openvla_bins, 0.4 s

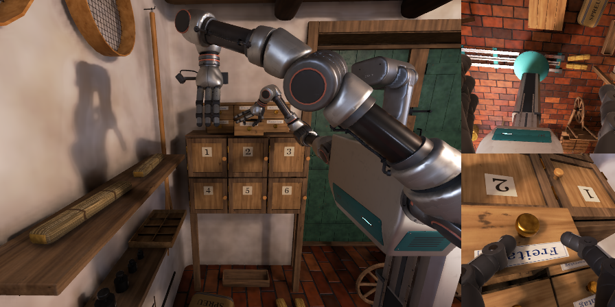R 122 -191 1322, -38 66 65, -90 -10 -43, 46, tips 0 -33 145, 23 103 129, 0 32 147, -23 103 129. L -60 -105 624, 1 97 23, 2 -23 97, 126, tips 0 76 145, 23 -74 147, 0 -74 147, -23 -74 147. Base. Camera 633, -1 -97 -23

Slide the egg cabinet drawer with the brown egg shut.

128 127 134 128 128 128 94 128 128 128 128 128 128 128 128 128 128 128 128 128 128 128 128 128 128 255 128 128 128 128 128 128 128 128 128 128 128 128 128 128 128
